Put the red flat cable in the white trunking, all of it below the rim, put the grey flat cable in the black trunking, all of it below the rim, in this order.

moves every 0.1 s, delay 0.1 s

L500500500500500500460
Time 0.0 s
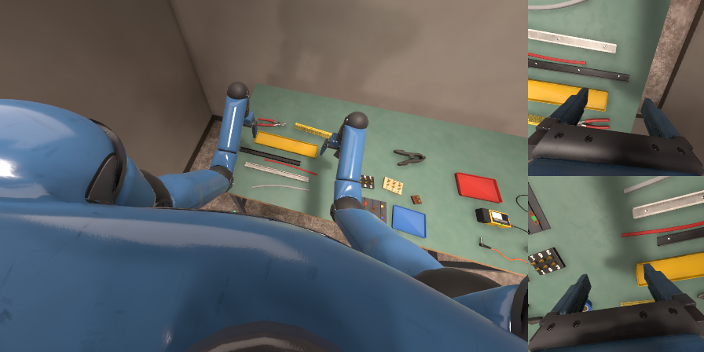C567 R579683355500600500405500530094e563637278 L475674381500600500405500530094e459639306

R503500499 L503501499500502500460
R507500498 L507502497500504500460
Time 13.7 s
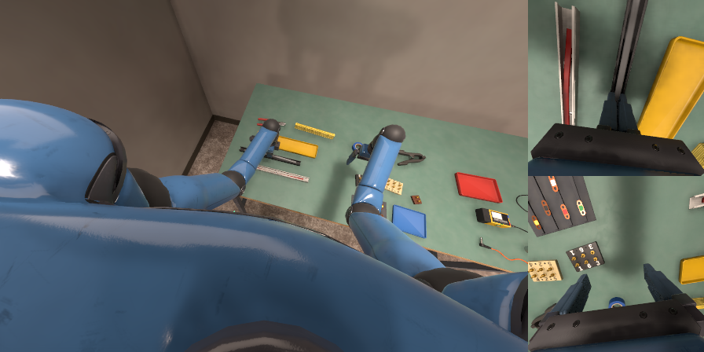C567 R610687344500600500405500530094e574637273 L506712372500600500527500596010e470639302

hold
hold
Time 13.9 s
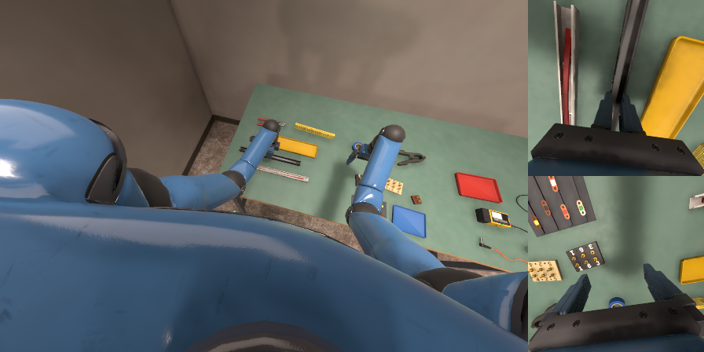C567 R610687344500600500405500530094e574637273 L506712372500600500527500596016e470639302

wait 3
L500498499
L499495499
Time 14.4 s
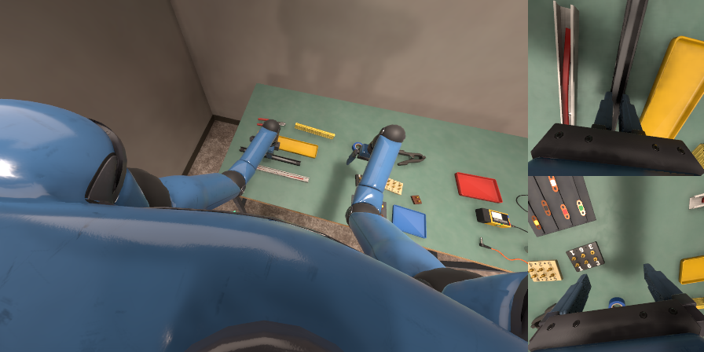C567 R610687344500600500405500530094e574637273 L506712372500600500527500596016e470639302

L496492497
L492491496
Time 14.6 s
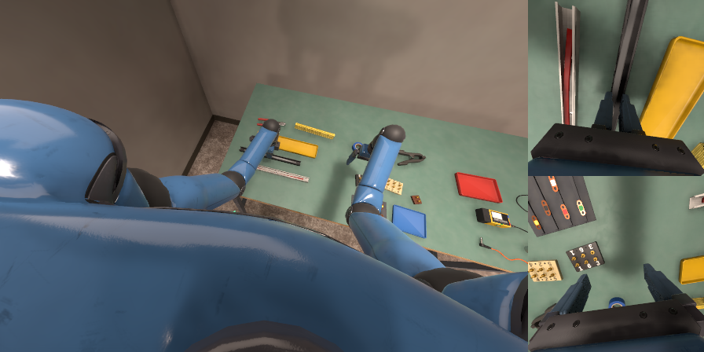C567 R610687344500600500405500530094e574637273 L506711372500600500527500596016e469640302

L490497494
L490504494
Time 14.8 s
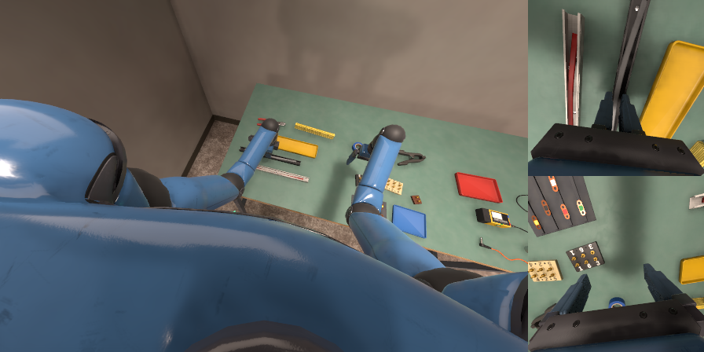C567 R610687344500600500405500530094e574637273 L504709371500600501527499596016e468641300

L493509496
L498509499
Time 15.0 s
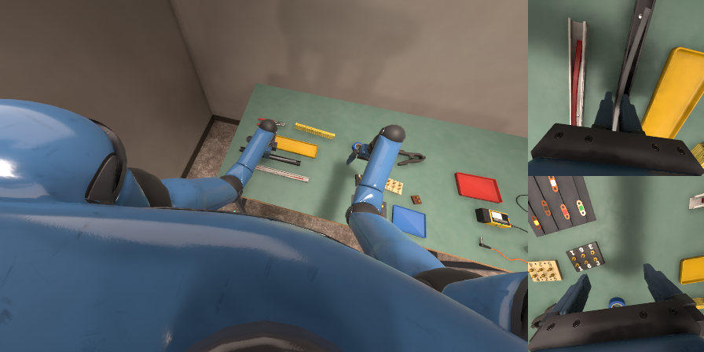C567 R610687344500600500405500530094e574637273 L502710370500600500527500596016e467642298

L500508500
L501506500
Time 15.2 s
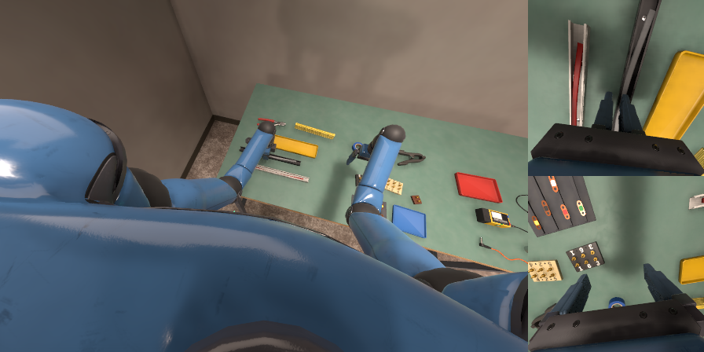C567 R610687344500600500405500530094e574637273 L501712370500600500527500596016e467642298

hold
L500500500
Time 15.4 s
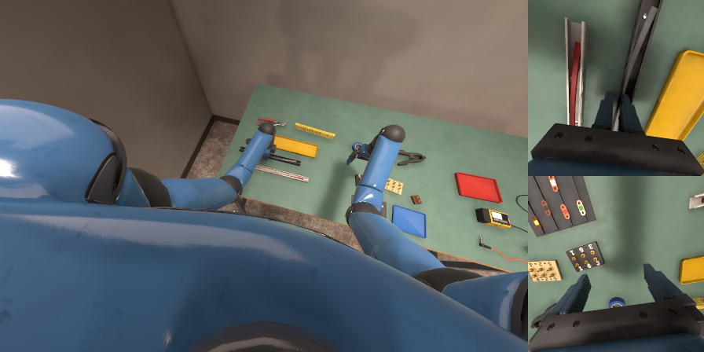C567 R610687344500600500405500530094e574637273 L501714370500600500527500596016e467642298

hold
hold
L500494500
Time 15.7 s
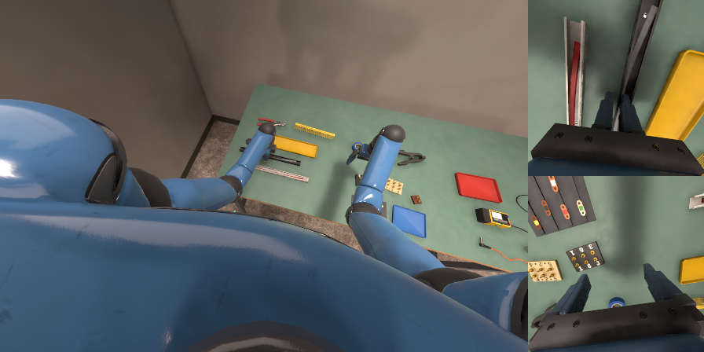C567 R610687344500600500405500530094e574637273 L501714370500600500527500596016e467641299

L500486500499500500540
L499475500499500500540
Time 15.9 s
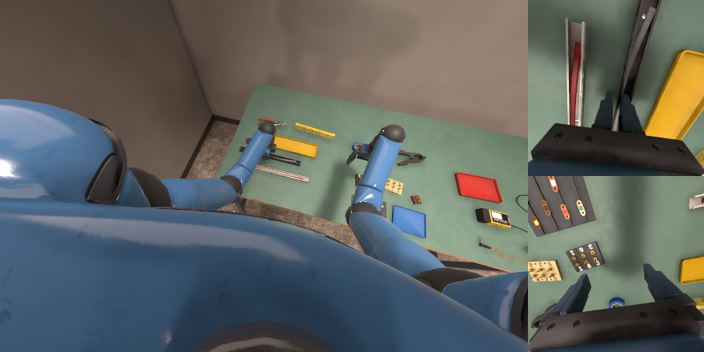C567 R610687344500600500405500530094e574637273 L501712370500600500527500596016e467642298

L498465501500500500540
L495460504500500500540
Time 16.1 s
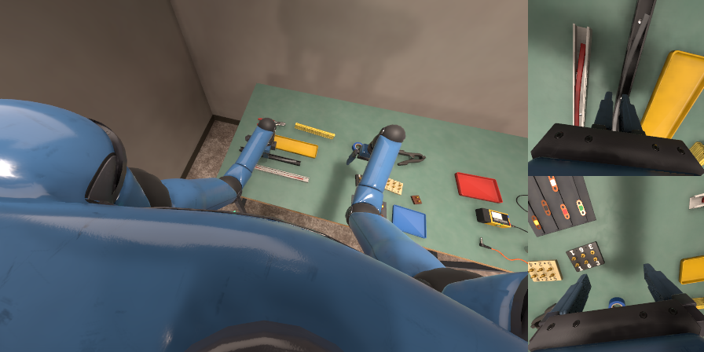C567 R610687344500600500405500530094e574637273 L501706370500600500527500596016e466642298

L492458507500500500540
L491459509500500501540
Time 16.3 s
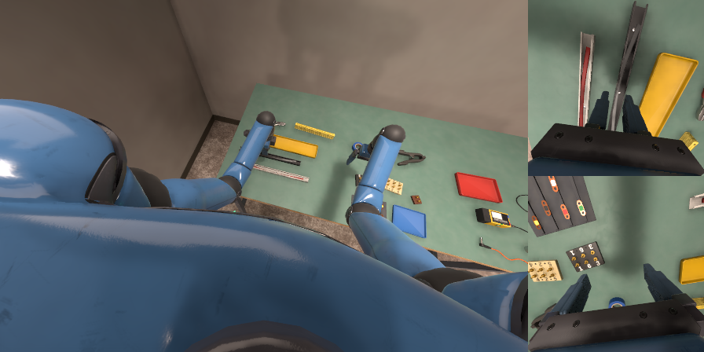C567 R610687344500600500405500530094e574637273 L500696371500600500527500596034e466642298

L491464510499500501540
L493474508499500500539
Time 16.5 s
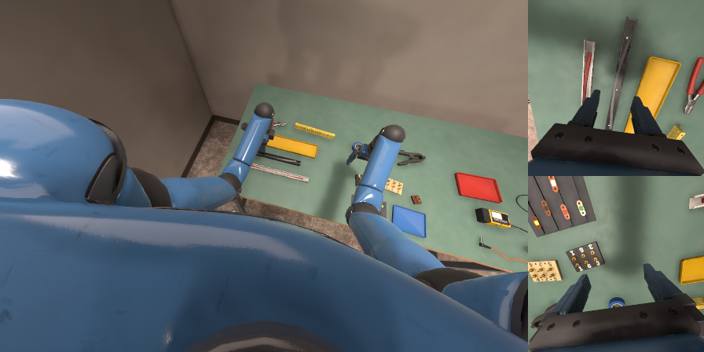C567 R610687344500600500405500530094e574637273 L498687373500600500527500596056e466641300

L495484505
L497493501
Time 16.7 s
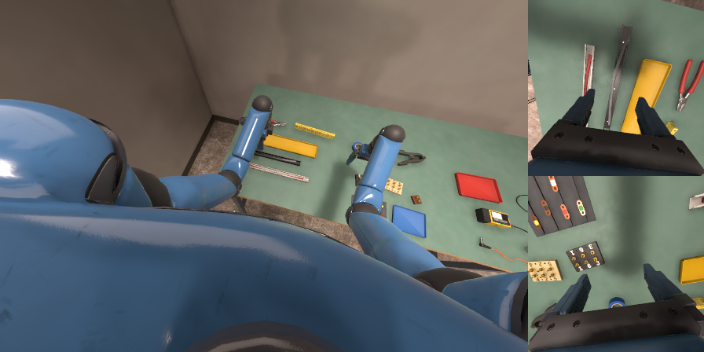C567 R610687344500600500405500530094e574637273 L496682375500600500527500596080e466640302

hold
hold
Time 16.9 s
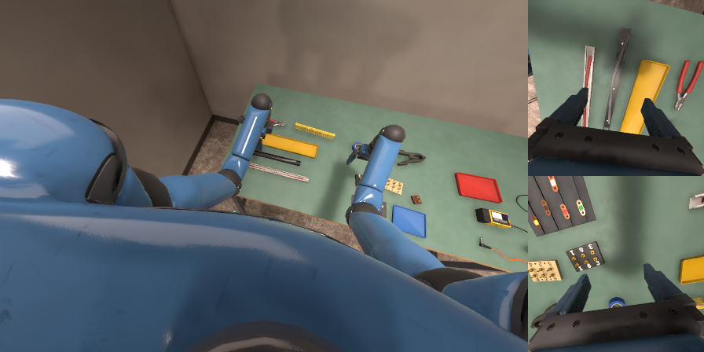C567 R610687344500600500405500530094e574637273 L496681375500600500527500596094e466640303

hold
hold
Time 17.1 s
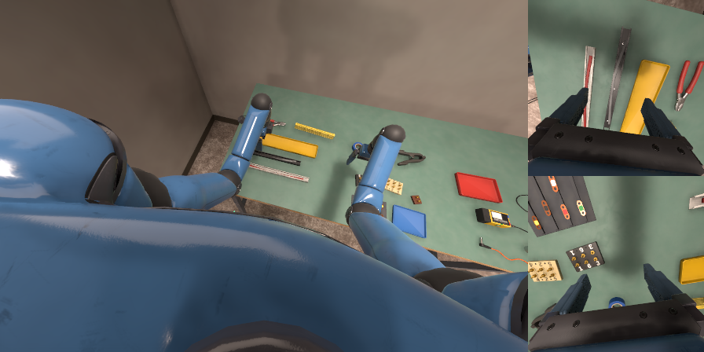C567 R610687344500600500405500530094e574637273 L496681375500600500527500596094e466640303

hold
hold
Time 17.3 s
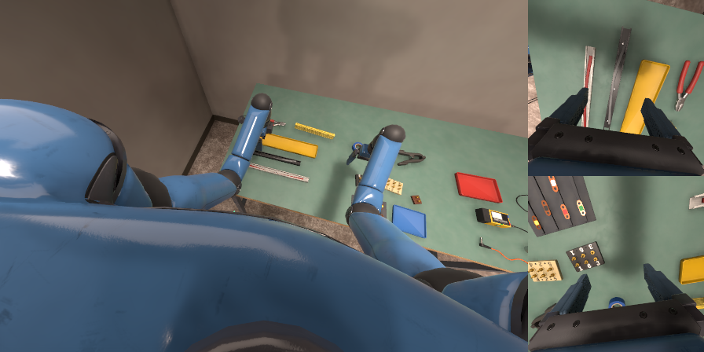C567 R610687344500600500405500530094e574637273 L496682375500600500527500596094e466640303

hold
hold
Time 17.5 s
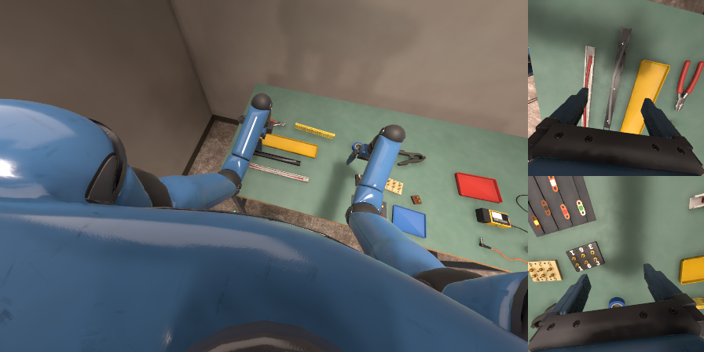C567 R610687344500600500405500530094e574637273 L496682375500600500527500596094e466640303

hold
hold
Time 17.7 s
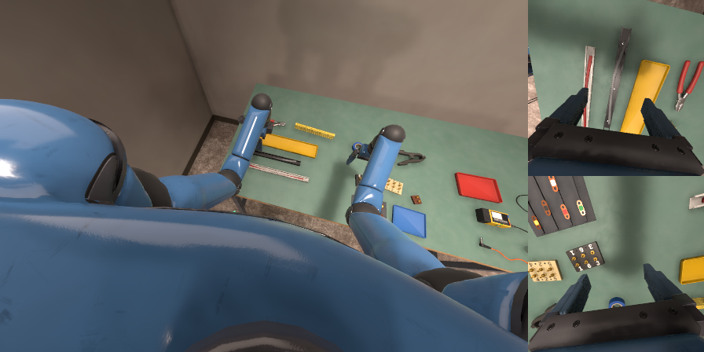C567 R610687344500600500405500530094e574637273 L496682375500600500527500596094e466640303

done
